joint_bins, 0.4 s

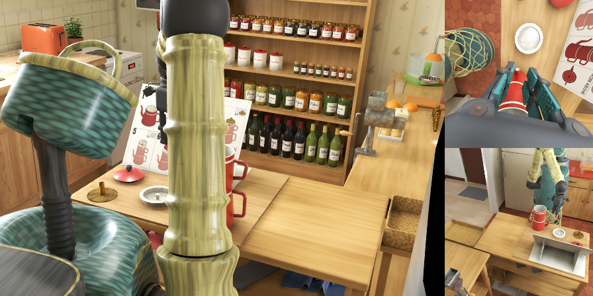R joints 163 -6 23 96 -2 -67 -45, 662 31 241, -1 -1 -100, 94 -35 0, 26. Torso joints 448. Base. Camera -508 -386 731, 90 21 -39, 24 -97 4

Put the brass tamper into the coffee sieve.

107 119 155 110 115 132 161 83 129 128 128 128
